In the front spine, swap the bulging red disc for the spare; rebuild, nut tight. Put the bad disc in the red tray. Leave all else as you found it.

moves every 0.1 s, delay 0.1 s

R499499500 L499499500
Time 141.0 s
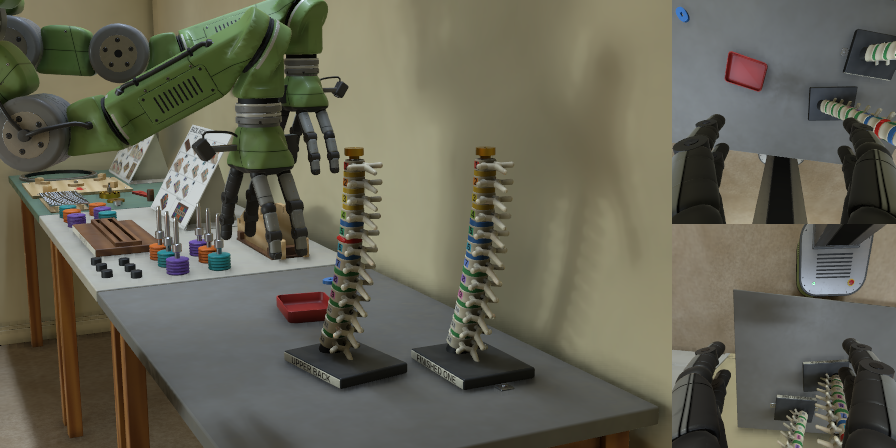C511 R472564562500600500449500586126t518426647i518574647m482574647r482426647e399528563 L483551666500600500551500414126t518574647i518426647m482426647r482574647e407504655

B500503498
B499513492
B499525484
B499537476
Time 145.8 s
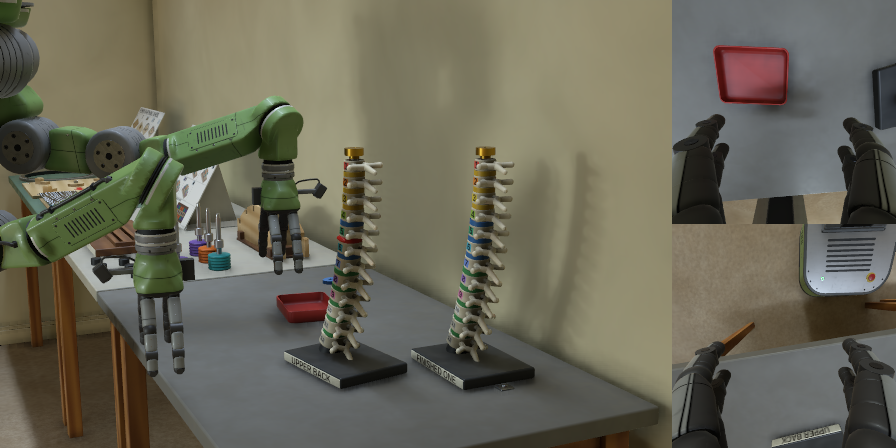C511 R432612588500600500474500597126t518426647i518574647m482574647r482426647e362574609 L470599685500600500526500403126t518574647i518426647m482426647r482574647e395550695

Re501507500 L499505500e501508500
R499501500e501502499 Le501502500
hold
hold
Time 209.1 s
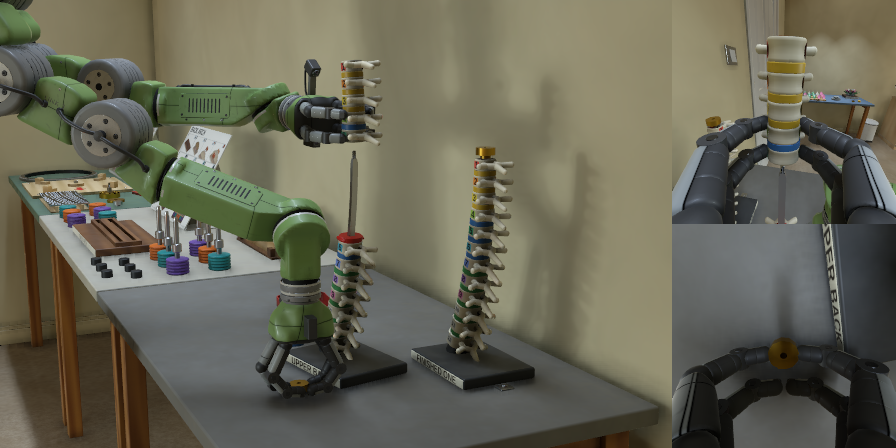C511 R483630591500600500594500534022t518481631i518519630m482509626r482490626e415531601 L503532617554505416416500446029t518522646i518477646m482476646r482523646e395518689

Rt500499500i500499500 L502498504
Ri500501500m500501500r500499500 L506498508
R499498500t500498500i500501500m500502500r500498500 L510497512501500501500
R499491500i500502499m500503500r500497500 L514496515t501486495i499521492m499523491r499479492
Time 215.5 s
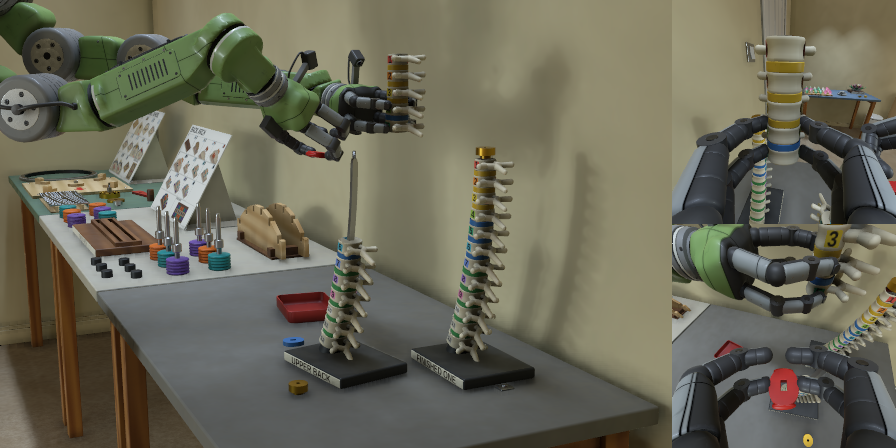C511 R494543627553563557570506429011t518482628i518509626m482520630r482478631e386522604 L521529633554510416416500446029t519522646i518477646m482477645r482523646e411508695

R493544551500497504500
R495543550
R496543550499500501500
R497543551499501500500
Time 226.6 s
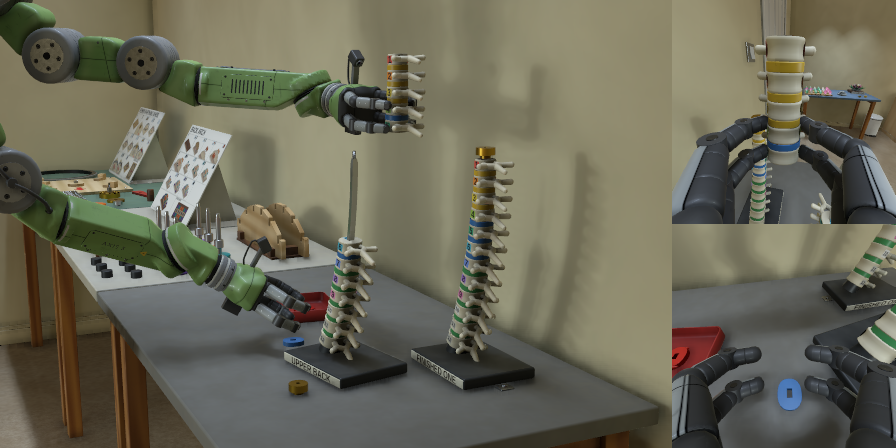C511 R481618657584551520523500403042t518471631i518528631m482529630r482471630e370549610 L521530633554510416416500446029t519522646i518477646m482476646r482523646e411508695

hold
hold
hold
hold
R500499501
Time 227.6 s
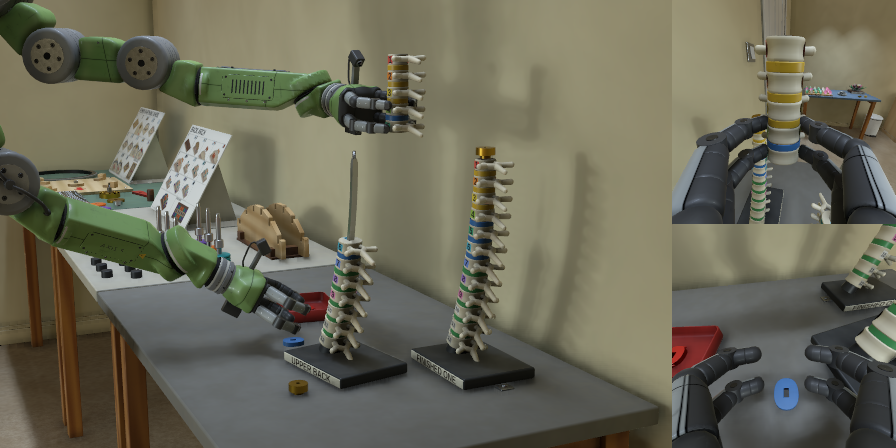C511 R481618657584550520523500403042t518471631i518528631m482529630r482471630e370550609 L521530633554510416416500446029t519522646i518477646m482476646r482523646e411508695

R499510499
R499513500500501499500
R499514500
R499512500
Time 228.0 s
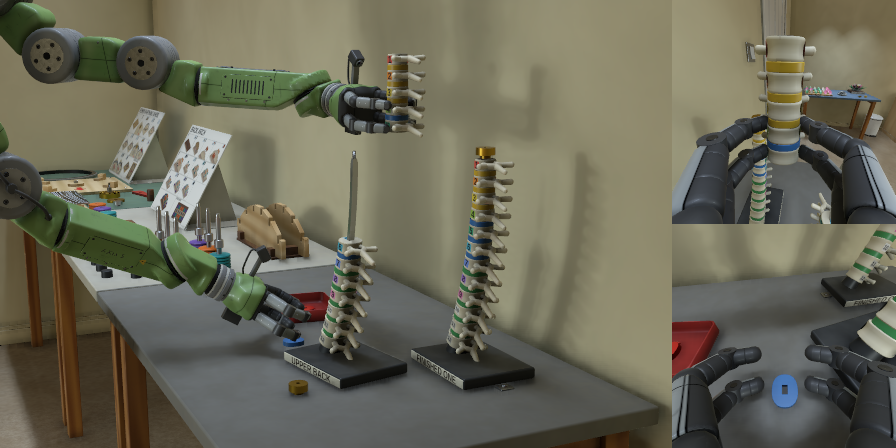C511 R481622656585550519522500403042t518471631i518528631m482529630r482471630e371552610 L521530633554510416416500446029t519522646i518477646m482476646r482523646e411508695

R499508500
Re500507500 Le501498500
hold
R499500500r500501500
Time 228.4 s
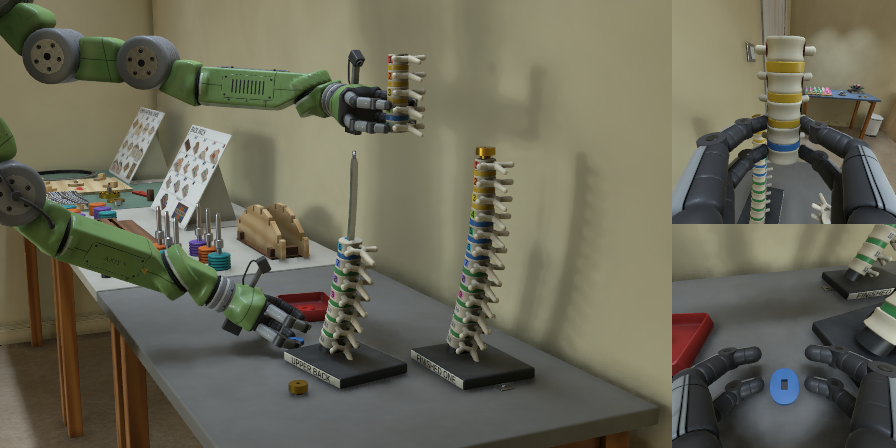C511 R481626656585549519522500402042t518471631i518528631m482529630r482471630e371555610 L521530634554510416416500446029t519522646i518477646m482476646r482523646e411508695

hold
hold
Rm500500501
Rt500504500i500497500m500497500r500503500
Rt500510500i500491500m500491500r500509500
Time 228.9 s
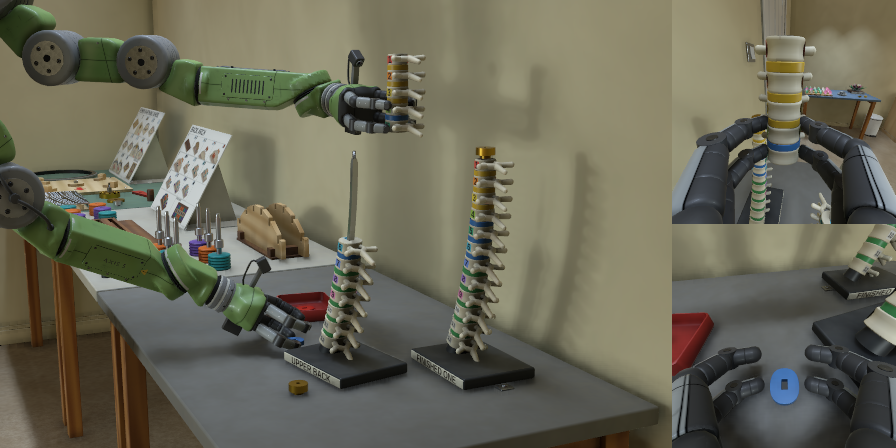C511 R481626656585550519522500402042t518471631i518528631m482529630r482471630e371555610 L521530634554510416416500446029t519522646i518477646m482476646r482523646e411508695

R499500500500499500500t500512500i500488500m500488500r500512500
Rt500509500i500488500m500488500r500512500
Rt500506500i500495500m500500501r500499500
Rt500496500i500500499m500498499r500502499
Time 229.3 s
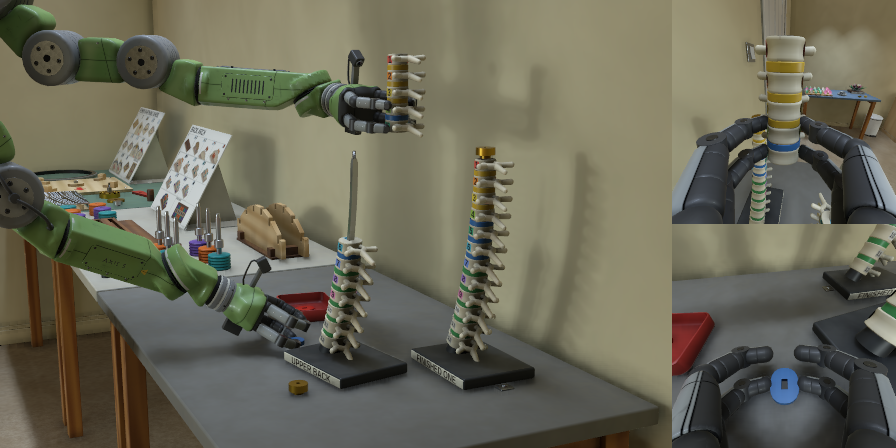C511 R481626656584550520523500403017t518483631i518516631m482522631r482479631e371555610 L521530633554510416416500446029t519522646i518477646m482476646r482523646e411508695

Rt500494499i500498498m500495497r500505497
Rt500497498i500494497m500491496r500510496
Rt500502498i500491496m500488495r500513495
Rt500503498r500512495
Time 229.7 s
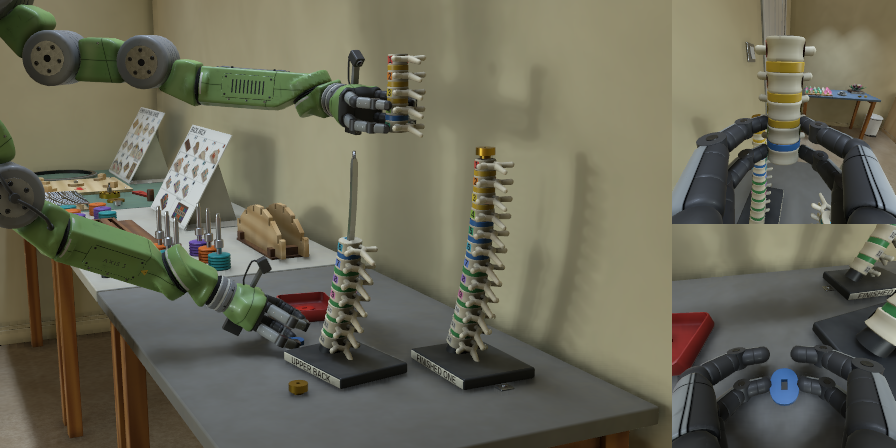C511 R482626656584550520523500403018t518479629i518513628m482521630r482479630e371555610 L521530634554510416416500446029t519522646i518477646m482476646r482523646e411508695

Ri500497498
hold
R499498500
R499493500
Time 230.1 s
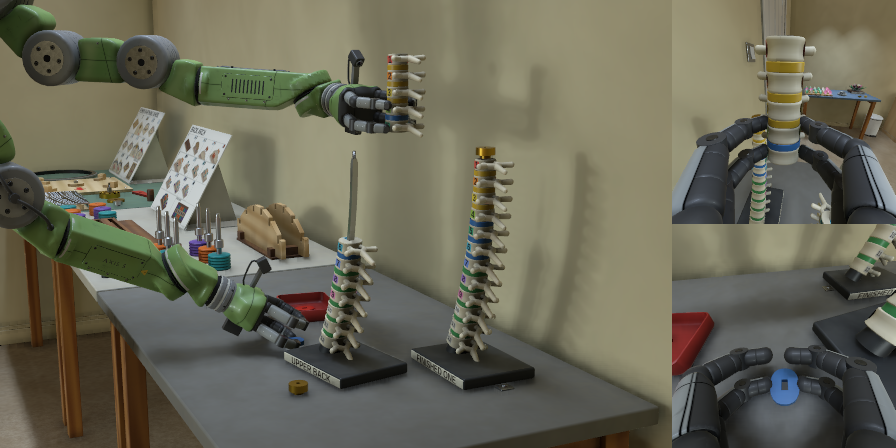C511 R482626656584550520523500403010t518482628i518508626m482521630r482479630e371555610 L521530633554510416416500446029t519522646i518477646m482476646r482523646e411508695

R499485500
R501475500498500501500e495495497
R504465501496500504500e496492497
R509455501493499508500 Le503501500
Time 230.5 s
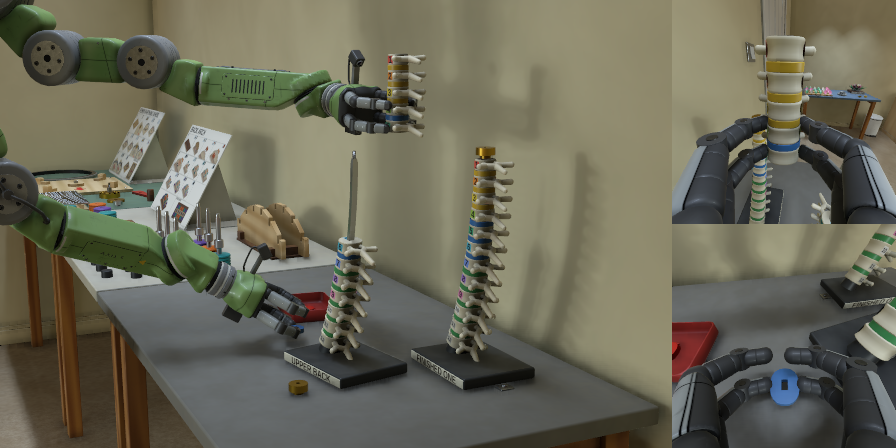C511 R482618656584552519523498403010t518482628i518508626m482521630r482479630e369553609 L521530633554510416416500446029t519522646i518477646m482476646r482523646e411508695

R511450501489497512500
R511448499488493515500
R511446495489490516500
R507447487492485516500
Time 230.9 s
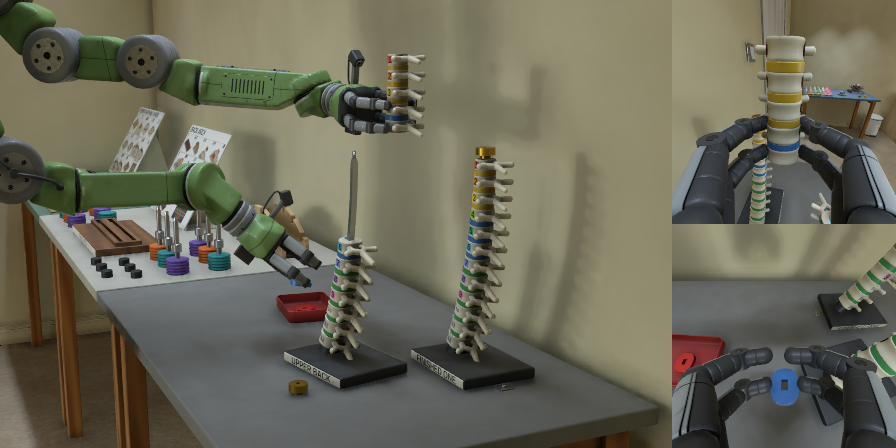C511 R486597655571568515531489406010t518482628i518508626m482521630r482479630e372546610 L521530634554510416416500446029t519522646i518477646m482476646r482523646e411508695

R503449479495481517500
R501451473498478516500
R500452470500477514500
R499453468501480511500
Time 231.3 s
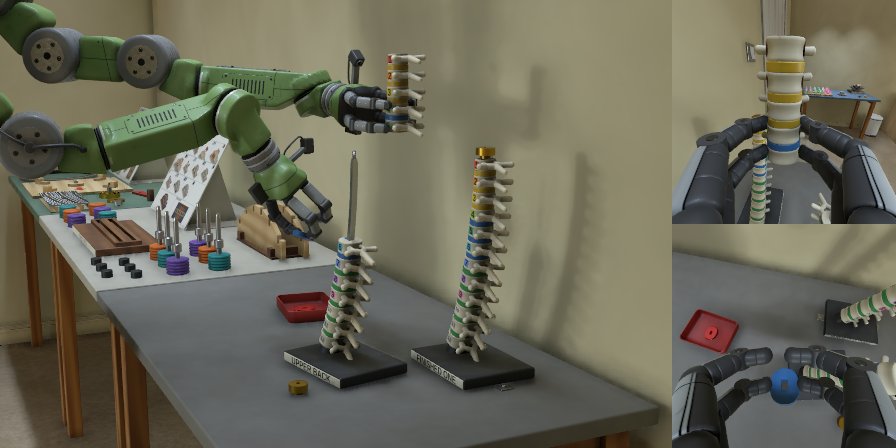C511 R487576647548583528560493420010t518482628i518508626m482521630r482479630e381537611 L521530633554510416416500446029t519522646i518477646m482476646r482523646e411508695

R499454468502486506500
R500455468504494501500
R501456468506501496500
R504457469507506491500
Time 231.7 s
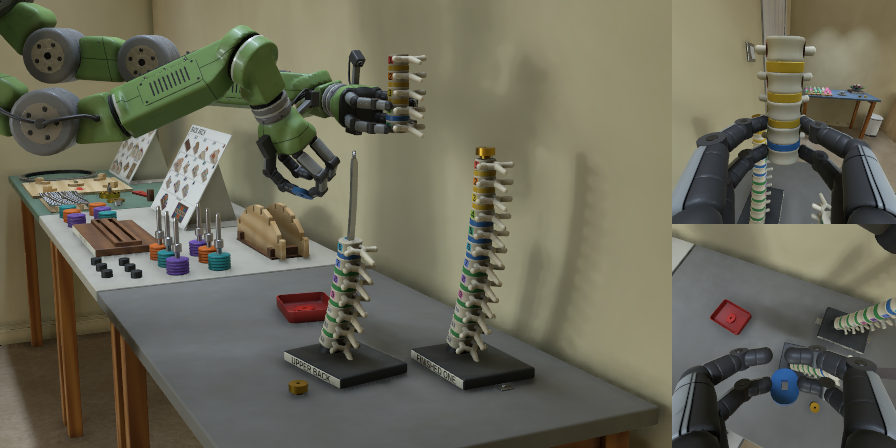C511 R488556633538584540573500431010t518482628i518508626m482521630r482479630e390528608 L521530633554510416416500446029t519522646i518477646m482476646r482523646e411508695

R508458471508508488500
R516460475510509485500
R524465480511510484500
R526472485510509485500
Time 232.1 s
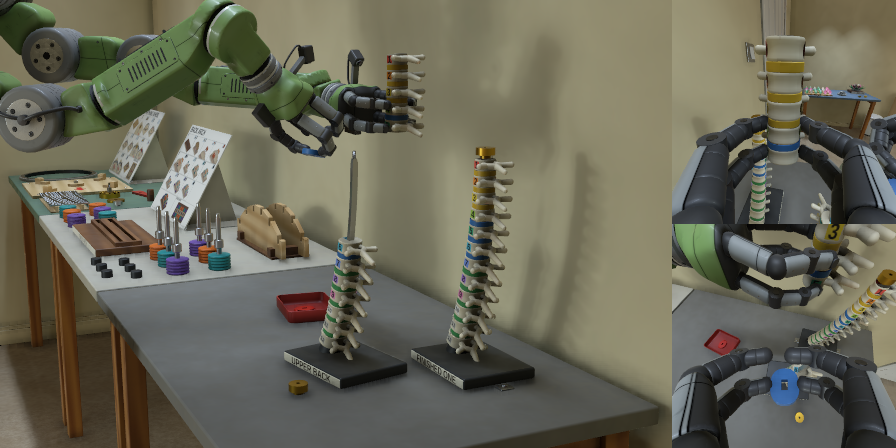C511 R494538621558568545564497423010t518482628i518508626m482521630r482479630e388526604 L521529633554510416416500446029t519522646i518477646m482476646r482523646e411508695

R523479490509508487500
R519491495507506490500
R514501499504504493500
R508506501502502496500
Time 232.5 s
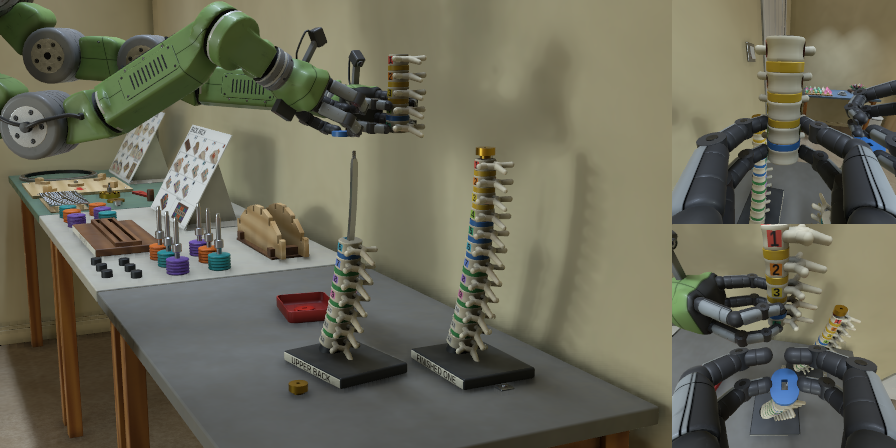C511 R505531618572552546555497417010t518482628i518508626m482521630r482479630e389528603 L521530633554510416416500446029t519522646i518477646m482476646r482523646e411508695

R503506502
R500503502
R499500502
hold
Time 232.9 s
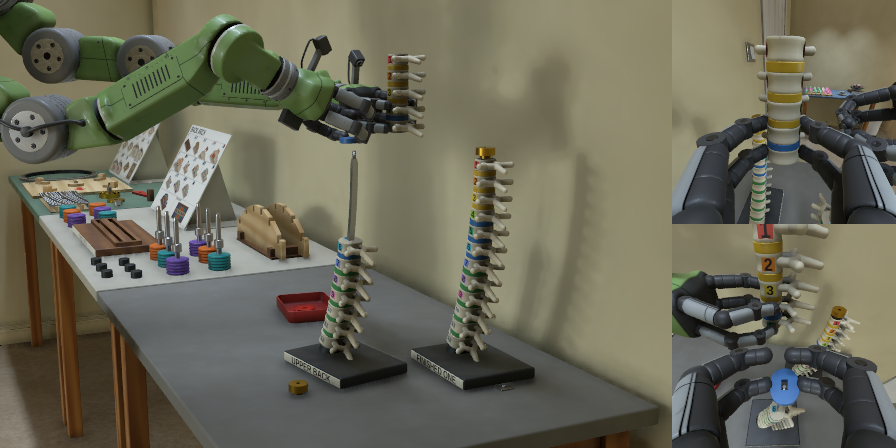C511 R507534618574550546554497416010t518482628i518508626m482521630r482479630e389530603 L521530633554510416416500446029t519522646i518477646m482476646r482523646e411508695

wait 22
Li501521493m501522492r501478492
hold
hold
hold
hold
hold
hold
hold
hold
hold
hold
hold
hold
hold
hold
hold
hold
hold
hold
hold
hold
R500503501500500501500
R502507502500500502500
R501509502
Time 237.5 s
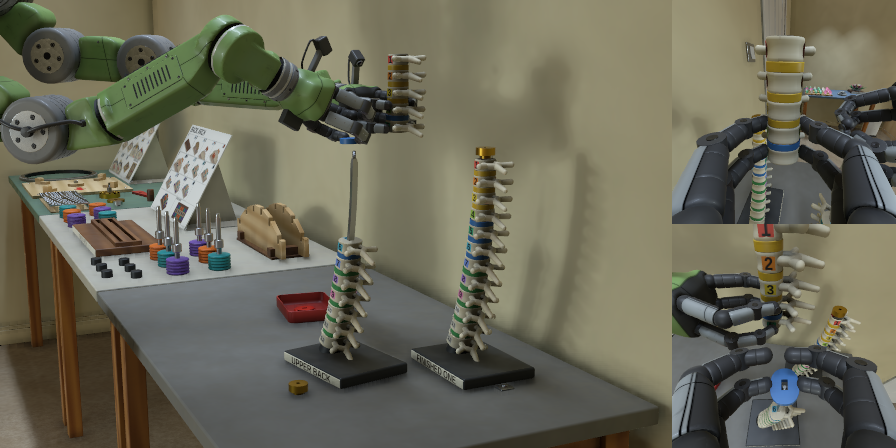C511 R507534618573550546554497416010t518482628i518508626m482521630r482479630e390530603 L521530633554510416416500446029t519522646i518477646m482476646r482523646e411508695

R500511501501500501500
R499514501502500501500
R498517501502500501500
R498524501503500502500
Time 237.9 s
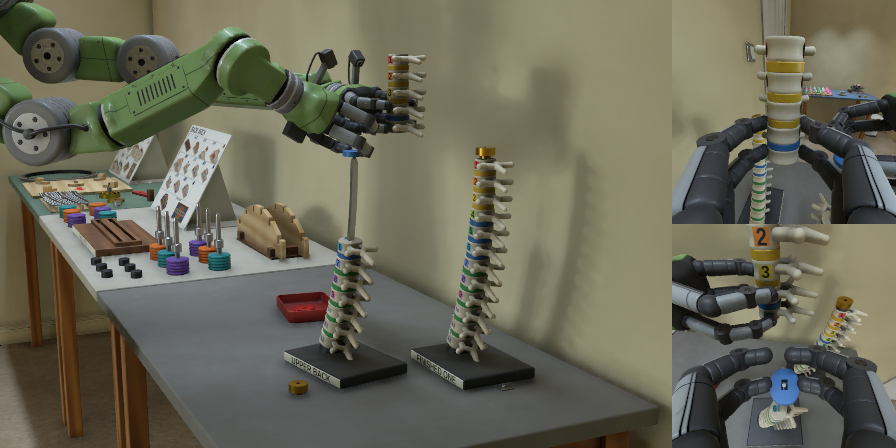C511 R508540618572551547554500416010t518482628i518508626m482521630r482479630e390531603 L521530633554510416416500446029t519522646i518477646m482476646r482523646e411508695

R499530501504500502500
R498533501504500503500
R498532502504500503500
R498531503504500502500
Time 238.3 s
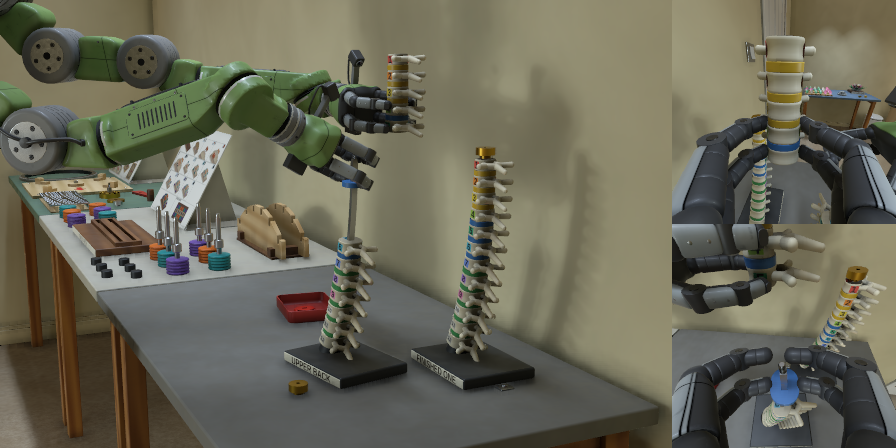C511 R507553619570551549554507416010t518482628i518508626m482521630r482479630e389534603 L521530633554510416416500446029t519522646i518477646m482476646r482523646e411508695

R497532503504500502500
R497530503504500502500
R497526503503501502500
R498518503502501501500 Li501521492m501522492r501478492
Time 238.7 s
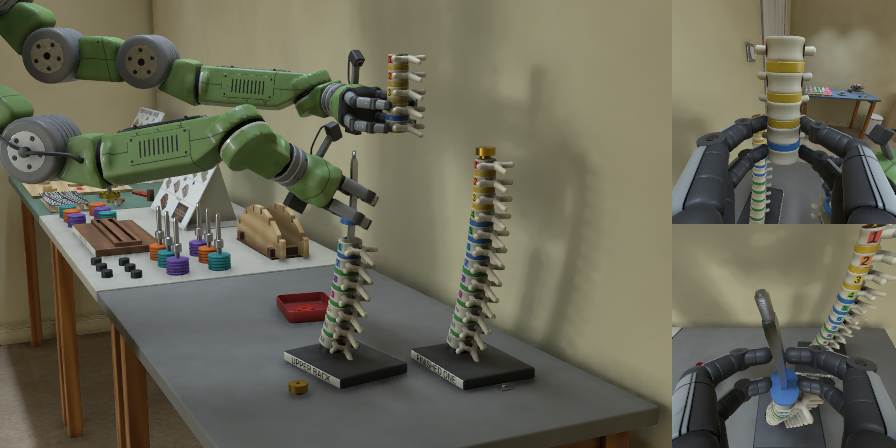C511 R507567620568551553554514417010t518482628i518508626m482521630r482479630e388538603 L521530633554510416416500446029t519522646i518477646m482476646r482523646e411508695

R498511502501500501500 Li501521492m501522492r501478492
R499504501 Li501521492m501522492r501478492
R499501501 Li501521492m501522492r501478492
Li501521492m501522492r501478492
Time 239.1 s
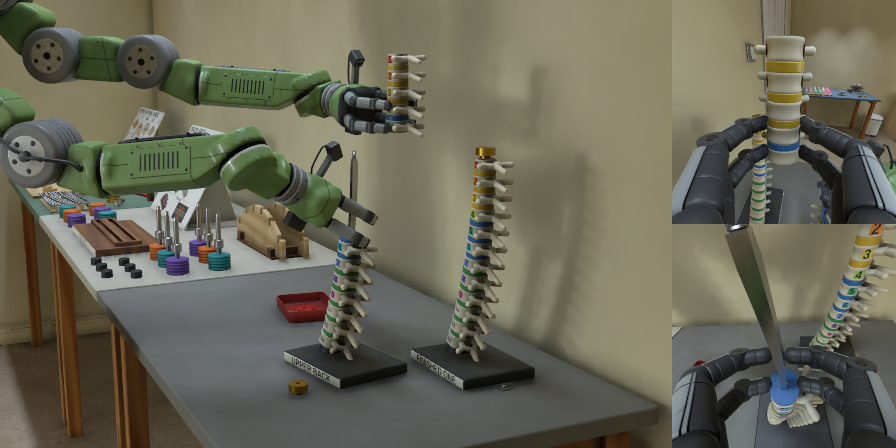C511 R507572620567551554553517417010t518482628i518508626m482521630r482479630e388539603 L521530633554510416416500446029t519522646i518477646m482476646r482523646e411508695

Li501521492m501522492r501478492
Li501521493m501522493r501478492
Li501521493m501522493r501478492
Li501521492m501522492r501478492
Li501521492m501522492r501478492
Li501521492m501522492r501478492
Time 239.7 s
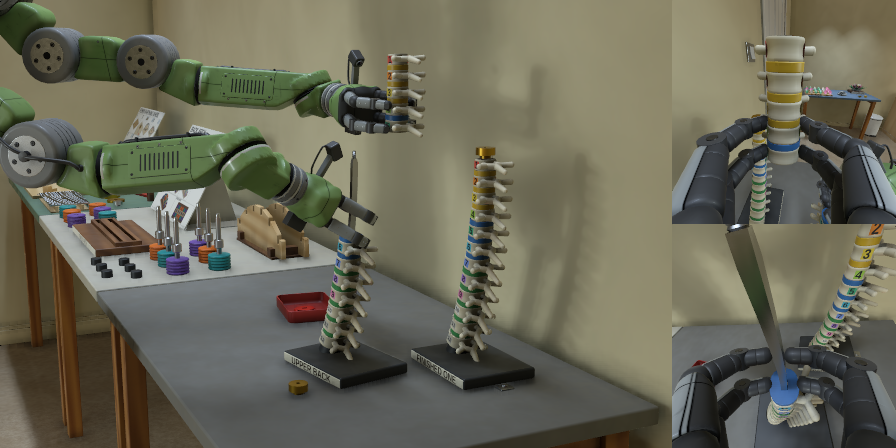C511 R507572620567551554553516417010t518482628i518508626m482521630r482479630e388539603 L521530633554510416416500446029t519522646i518477646m482476646r482523646e411508695

Li501521493m501522492r501478492
Li501521493m501522492r501478492
Li501521493m501522492r501478492
Li501521492m501522492r501478492
Li501521492m501522492r501478492
Li501521492m501522492r501478492
Li501521493m501522492r501478492
Li501521493m501522492r501478492
Li501521493m501522492r501478492
Li501521492m501522492r501478492
Li501521492m501522492r501478492
Li501521492m501522492r501478492
Li501521493m501522492r501478492
Li501521493m501522492r501478492
Li501521493m501522492r501478492
Li501521493m501522492r501478492
Li501521492m501522492r501478492
Li501521492m501522492r501478492
Li501521493m501522492r501478492
Li501521493m501522492r501478492
Li501521493m501522492r501478492
Lt499485495i501521493m501522492r501478492
Li501521492m501522492r501478492
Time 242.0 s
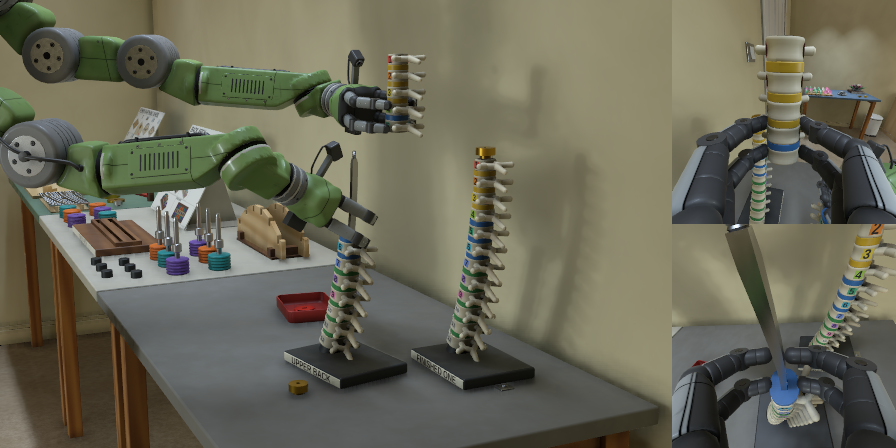C511 R507572620567551554553516417010t518482628i518508626m482521630r482479630e388539603 L521530633554510416416500446029t519522646i518477646m482476646r482523646e411508695

Li501521492m501522492r501478492
Li501521492m501522492r501478492
Rt500498501i500503502m500492497r500509497 Li501521493m501522492r501478492
Rt500494502i500511504m500499499r500501499 Li501521493m501522492r501478492
Rt500490503i500518504m500506500r500494500 Li501521493m501522492r501478492
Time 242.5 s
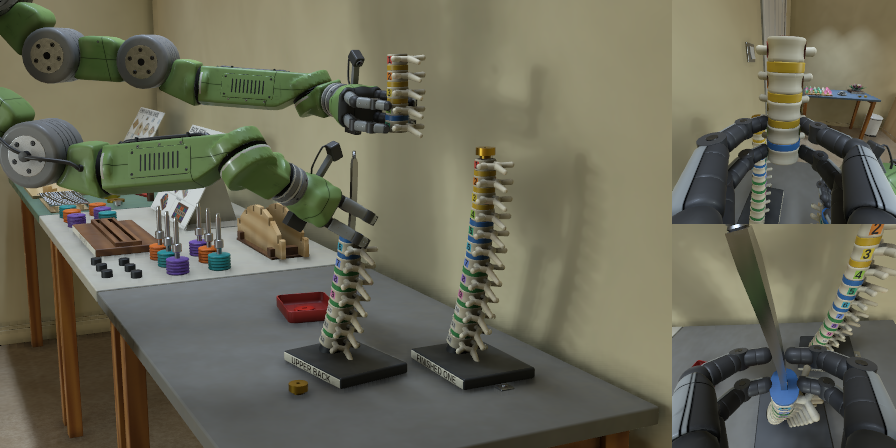C511 R507572620567551554553516417013t518481628i518510627m482521630r482479630e388539603 L521530633554510416416500446029t518522646i518477646m482476646r482523646e411508695

R499500501t500491502i500517503m500508500r500492500 Li501521492m501522492r501478492
R499493500499500499500m500508500r500492500 Li501521492m501522491r501478492
R500483499498500498500m500504500r500496500 Li501521492m501522491r501478492
R500467498496500497500 Li501521492m501522492r501478492
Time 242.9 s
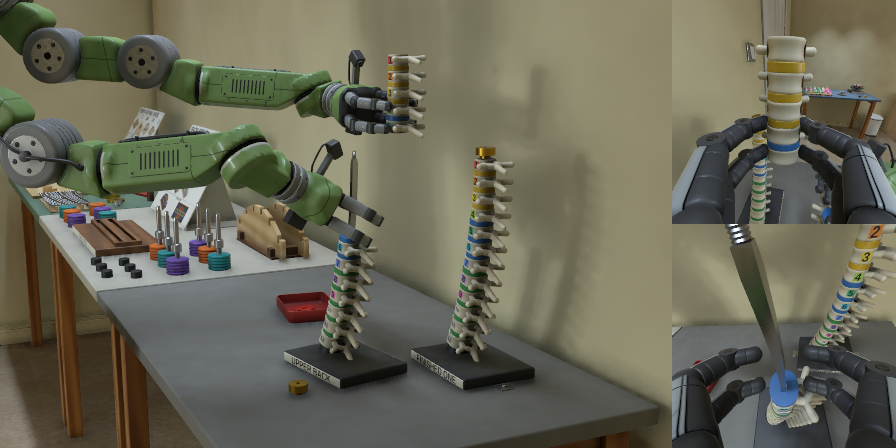C511 R507571620568551553554515417040t518471631i518527630m482529630r482471630e388539603 L521530633554510416416500446029t518522646i518477646m482476646r482523646e411508695

R500450498494500496500
R500438498493500496500i500501500
R500434499492500496500
R499432501493500495500e511485499
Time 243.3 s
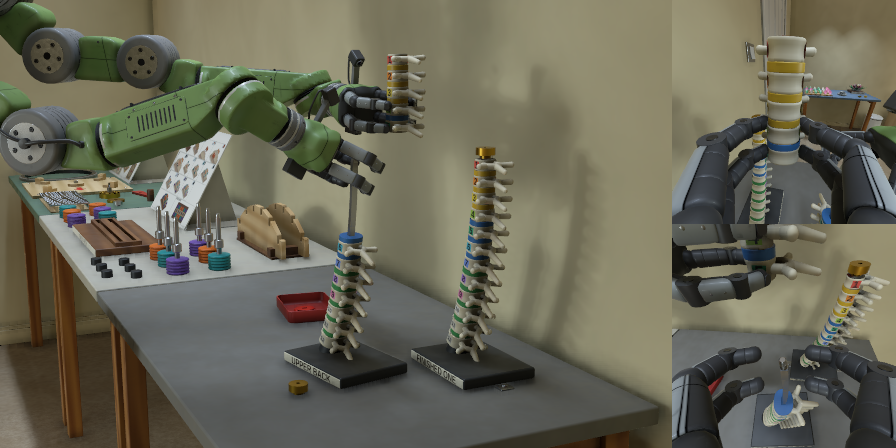C511 R507549619571551548554505416042t518471631i518529631m482529630r482471630e388534603 L521530633554510416416500446029t518522646i518477646m482476646r482523646e411508695

R498433502494500495500
R497433503495500496500 L497499499
R497433503496500497500 L494499497e497507499
R496440503497500497500 L489499493499500500500e491516497
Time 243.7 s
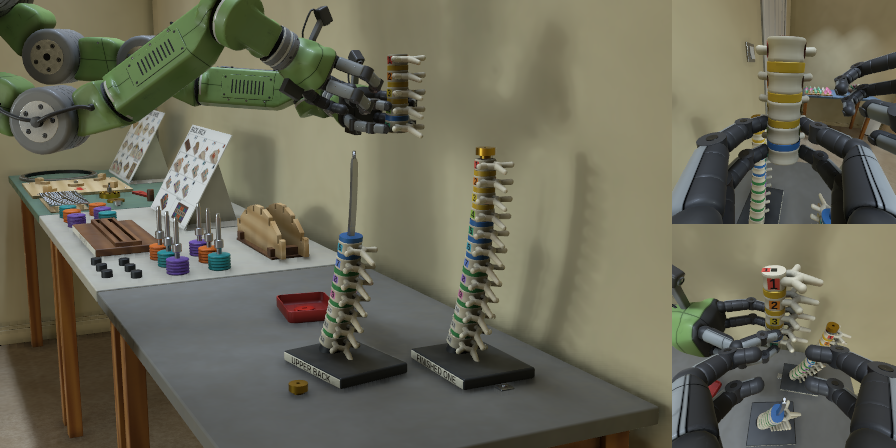C511 R507520619575551543553494416042t518471631i518529631m482529630r482471630e393526603 L521530633554510416416500446029t518522646i518477646m482476646r482523646e411508694

R496449503497500497500e518483498 L484499488498500499500
R497463503e519492498 L479501484
R498476502499500499500 L476501480498500499500
R498488501 L476501480
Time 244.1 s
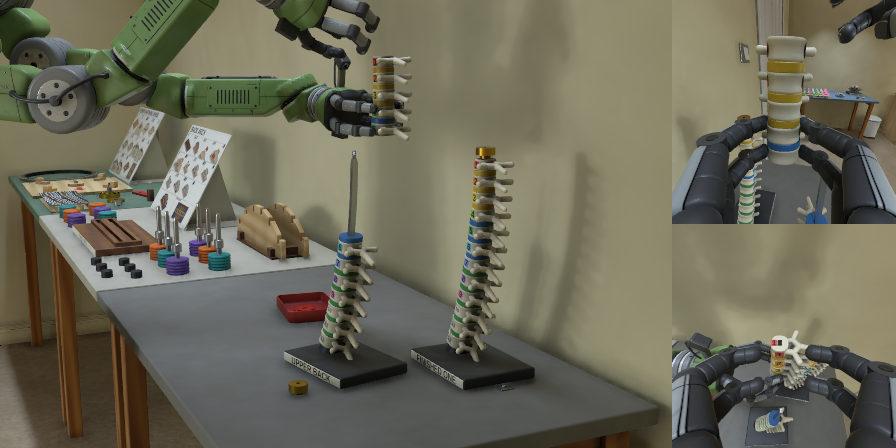C511 R507500620576550542553489416042t518471631i518529631m482529630r482471630e400519602 L514530627554509416416500446029t518522646i518477646m482476646r482523646e405515692

L477501481498501499500
L481501485
L485501488499500499500
L489499492499500499500
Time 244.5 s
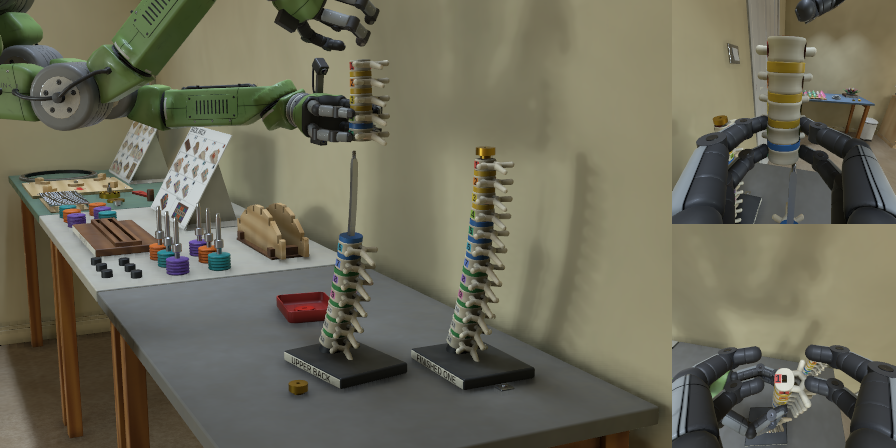C511 R506498620576550542553489416042t518471631i518529631m482529630r482471630e401518602 L506531619554506416416500446029t518522646i518477646m482476646r482523646e397521690

R499502501 L492499495
R499504500 L496499499
R499506500
R498506500 L498499501
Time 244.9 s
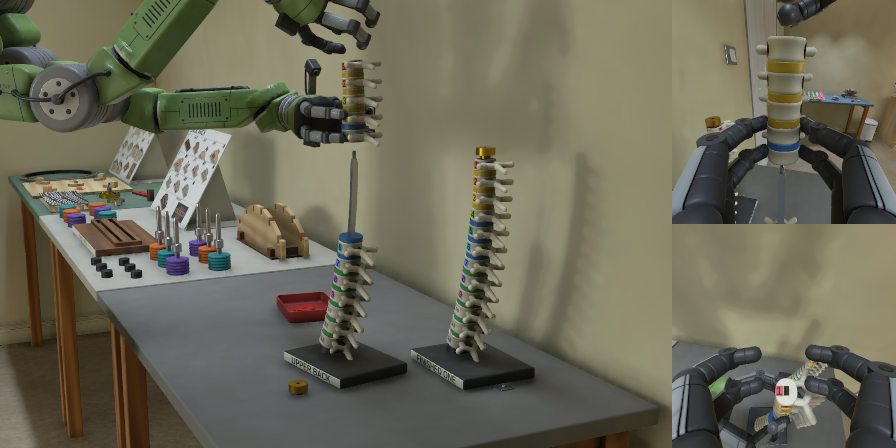C511 R507500620576550542553489416042t518471631i518529631m482529630r482471630e401519602 L503532617554506416416500446029t518522646i518477646m482476646r482523646e395522689

R498504501
R498502501
hold
hold
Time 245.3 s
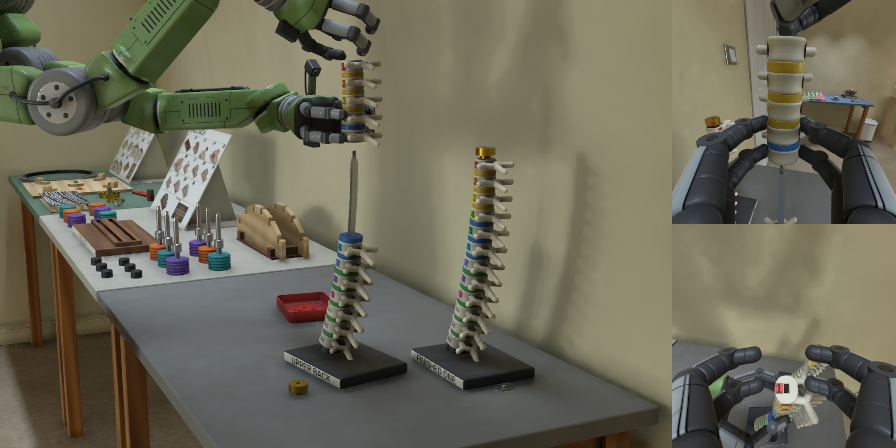C511 R507502620576550542553489416042t518471631i518529631m482529630r482471630e400520602 L503532617554506416416500446029t518522646i518477646m482476646r482523646e395523689

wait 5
R498499502499500500500t500504500i500496500m500496500r500503500
R497501503498499499500t500506500i500495500m500495500r500505500 L498501501499500499500
R497503503498499498500i500495500 L498503501498500498500
R497504503498500499500i500495500m500495500r500504500 L499504501498500498500
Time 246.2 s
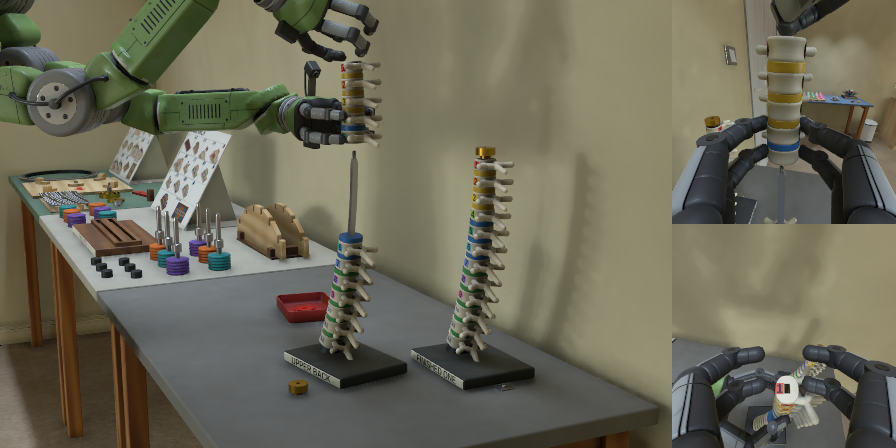C511 R506503620576550541554487417034t518475631i518525630m482526630r482474630e399520603 L503532617554505416416500446029t518522646i518477646m482476646r482523646e395523689

R497504503498500499500i500495500m500495500r500504500 L499504501498500499500
R497505502t500502500i500495500r500504500 L498504502498500499500
R498505502499500499500t500502500i500495500m500495500r500504500 L498504502
R498504502t500503500i500495500m500496500r500504500 L498503501
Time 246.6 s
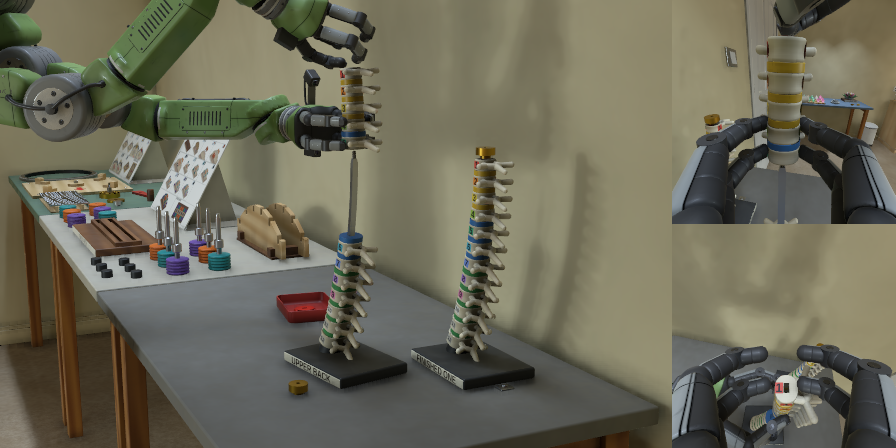C511 R506505621577550540554484417026t518478631i518520630m482521630r482478630e398522603 L503535617554501416416500446029t518522646i518477646m482476646r482523646e395525689

R498504501t500504500i500495500m500495500r500504500 L498504500
R498505500t500504500i500495500m500495500r500504500 L498504500
R499505500t500504500i500495500m500496500r500504500 L499504501
R499505500501500500500t500504500i500495500m500495500r500504500 L499504501
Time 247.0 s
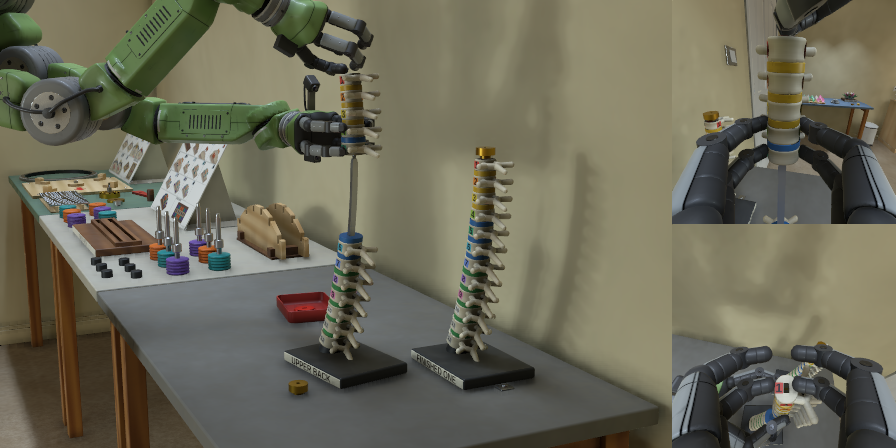C511 R506508621577549540553484417016t518482631i518514630m482515630r482483630e397523604 L503537617554501416416500446029t518522646i518477646m482476646r482523646e395526689

R499505500t500504500m500495501r500504501 L498504501501500500500
R499504500501500501500t500504500r500504501 L498504501
R499504500t500504500m500498500r500504500 L498504501
R499504500t500500499i500499499m500498499r500501499 L499503501501500501500
